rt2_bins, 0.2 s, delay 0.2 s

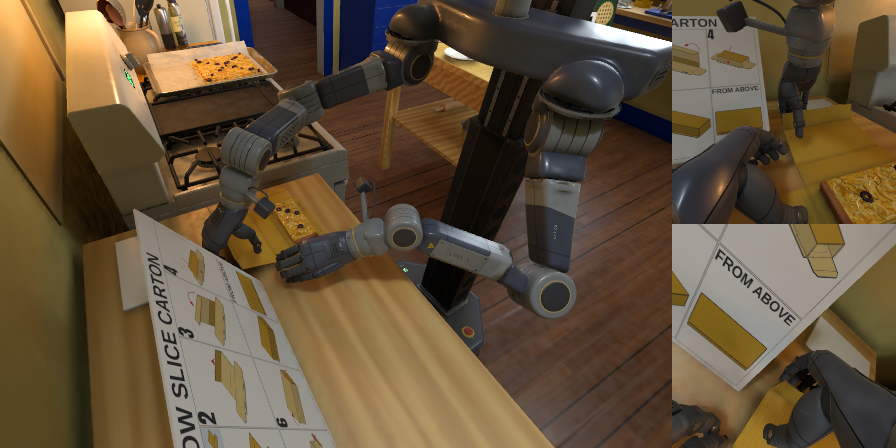R 647 -35 937, -26 1 -97, 97 -3 -26, 56, tips 15 11 125, 21 82 125, 4 83 125, -13 83 121, -27 85 109. L 540 17 926, 19 -61 -77, -97 0 -24, 70, tips 16 -4 125, 21 -89 126, 4 -90 125, -12 -90 122, -27 -90 109. Base. Camera 756 466 1499, -41 -59 -69, -83 55 2

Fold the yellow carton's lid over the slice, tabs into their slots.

0 118 129 126 128 146 126 106 128 128 128 128 128 128 128 128 128 128 128 128 128 128 128 128 128 128 128 128 128 67 128 128 128 128 128 128 128 128 128 128 128 128 128 128 128 128 128 128
